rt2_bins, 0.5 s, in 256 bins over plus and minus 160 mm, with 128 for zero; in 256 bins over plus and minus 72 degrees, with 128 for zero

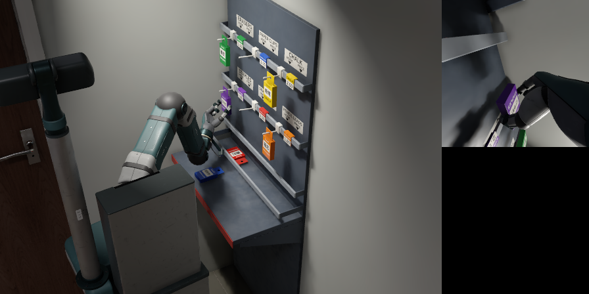R 460 -557 240, -7 -77 63, 100 -9 0, 32, tips 17 15 124, 15 78 125, 6 45 63. Base. Camera -1113 344 1287, 72 -40 -57, -50 -86 -3

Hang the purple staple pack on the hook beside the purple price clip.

0 128 127 127 128 128 128 166 127 115 130 127 141 129 128 128 128 128 128 128
